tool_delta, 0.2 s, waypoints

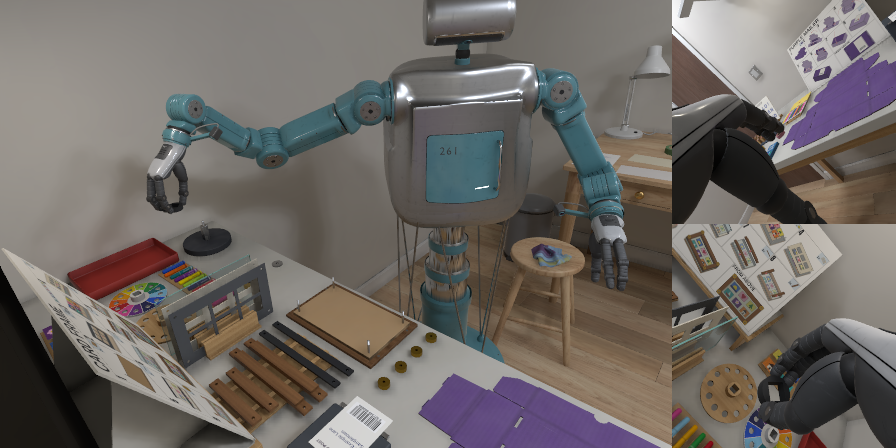R -406 394 923, 0 100 0, -54 0 -84, 27, tips 15 25 124, 24 67 126, 6 68 125. L 506 549 738, -12 88 -46, 23 48 85, 96, tips 15 12 123, 21 -106 124, 4 -106 125. Base. Camera 1496, -3 46 89, 100 8 0

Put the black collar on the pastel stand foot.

R500500500500500500485t501517496i499491498m500493498 L500500500 B500500499
